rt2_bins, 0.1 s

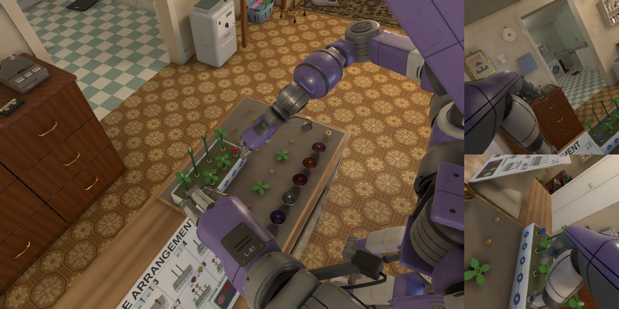R 489 -27 167, 30 -12 -95, 43 90 2, 32, tips 15 14 124, 15 79 126, 6 43 74, -10 40 66. L 343 350 501, 40 -27 -88, -83 29 -47, 96, tips 15 12 123, 21 -106 124, 4 -106 125, -13 -107 122. Base. Camera 223 503 909, 33 -52 -78, -88 -46 -7

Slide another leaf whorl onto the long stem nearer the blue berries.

0 120 133 112 126 124 141 171 128 128 128 128 128 128 128 128 128 128 128 128 128 128 128 128 128 128 0 128 128 128 128 128 128 128 128 128 128 128 128 128 128 128
